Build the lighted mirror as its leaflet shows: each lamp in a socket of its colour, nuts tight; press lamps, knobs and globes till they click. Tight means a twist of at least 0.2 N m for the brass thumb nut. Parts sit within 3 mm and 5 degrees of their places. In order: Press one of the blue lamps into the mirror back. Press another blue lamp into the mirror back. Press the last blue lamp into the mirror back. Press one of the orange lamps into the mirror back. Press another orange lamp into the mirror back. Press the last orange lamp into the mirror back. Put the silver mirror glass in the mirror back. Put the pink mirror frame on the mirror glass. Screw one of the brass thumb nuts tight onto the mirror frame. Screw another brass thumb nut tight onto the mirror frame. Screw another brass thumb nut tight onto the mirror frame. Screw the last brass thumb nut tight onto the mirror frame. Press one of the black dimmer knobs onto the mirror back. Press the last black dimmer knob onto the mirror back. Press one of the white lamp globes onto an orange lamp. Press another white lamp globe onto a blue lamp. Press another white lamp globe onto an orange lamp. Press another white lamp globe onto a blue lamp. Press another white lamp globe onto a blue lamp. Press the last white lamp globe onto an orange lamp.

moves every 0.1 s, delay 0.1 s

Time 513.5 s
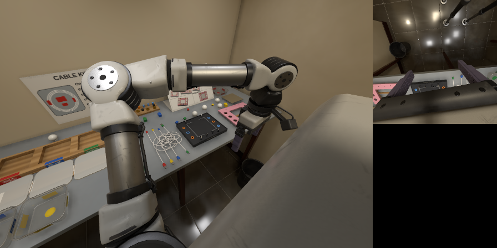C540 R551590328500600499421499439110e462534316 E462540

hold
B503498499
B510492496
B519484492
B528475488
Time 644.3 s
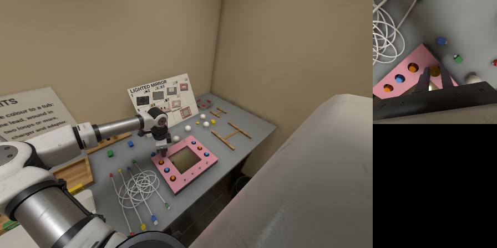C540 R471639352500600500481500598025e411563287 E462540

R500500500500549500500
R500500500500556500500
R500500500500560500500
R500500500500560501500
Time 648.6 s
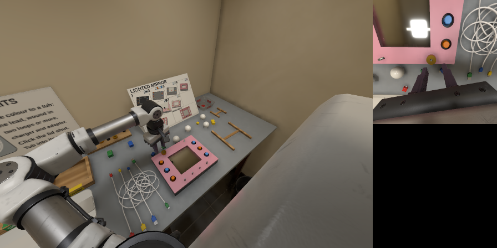C540 R465631355500600501441500419034e408573285 E462540

R444501522500459499500
R440501524500456500500
R438501525500455500500
R438500525500454500500
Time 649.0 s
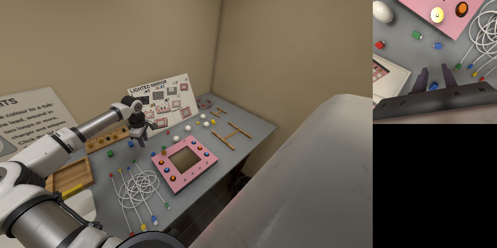C540 R443632364500600500496500400034e406572281 E462540

R438500525500454501500
R438500525500455501500
R439501525501455501500
R442501524501457501500
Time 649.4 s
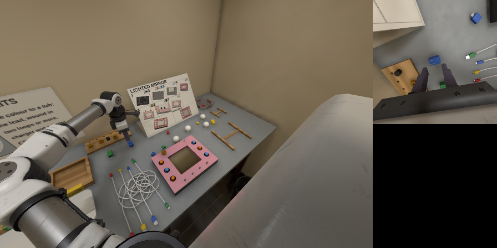C540 R417631375501600499557499418034e408572284 E462540

R449501521501462501500
R459502518500469500500
R472508512500479500500
R484513507500488501500
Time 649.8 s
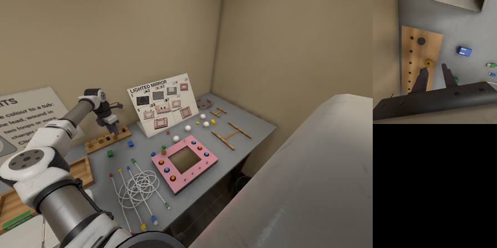C540 R397632383501600499590499457034e412574293 E462540

R493513503501495501500
R499510502
hold
hold
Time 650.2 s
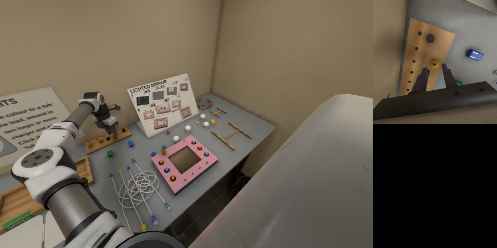C540 R394637384501600500593500464034e414577296 E462540

R500500500
hold
R500502500
R501507501
R501512502499501501500
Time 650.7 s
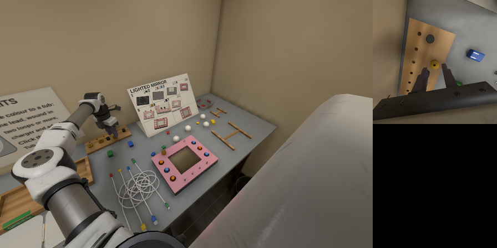C540 R395638384500600500593500463034e413577296 E462540

R500515502
R500513501500500500482
R500508500
R500504500
